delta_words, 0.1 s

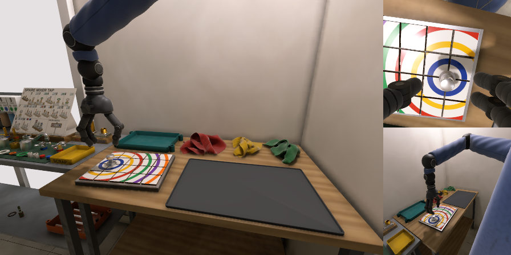R -343 247 645, 0 100 1, -100 0 7, 69, tips 0 -46 175, 15 46 176, -15 45 176. Base. Camera 390, 0 29 96, 100 1 0

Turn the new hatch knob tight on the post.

R left 1 up 40 near 19 ccw 10 open 1t500500499i500500500m500500500
